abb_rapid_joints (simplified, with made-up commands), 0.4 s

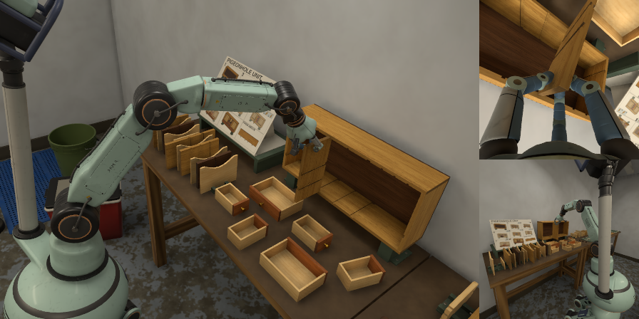R joints 31 24 66 20 48 -120, 620 -310 295, 58 -13 -81, 16 99 -5, 5, tips 0 -17 146, 2 5 145, -7 5 144. Torso joints 230. Base. Camera -318 -812 943, 62 54 -57, 68 -73 6
MoveAbsJ [31.4,24.0,65.6,19.9,48.5,-119.9], v10, fine, tool0;
g_MoveTo 4.9;
Set_thumb [0.0,-16.9,146.0];
Set_index [2.5,5.1,144.8];
Set_middle [-7.3,5.0,143.5];
Set_torso [230.0];
Set_base [0.0,0.0,0.0];

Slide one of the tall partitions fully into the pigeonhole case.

MoveAbsJ [31.5,24.3,65.5,21.6,47.0,-121.5], v20, fine, tool0;
g_MoveTo 16.8;
Set_thumb [0.0,7.1,132.6];
Set_index [-21.1,-12.0,122.2];
Set_middle [15.0,-8.9,125.6];
Set_base [-0.2,-0.1,0.0];
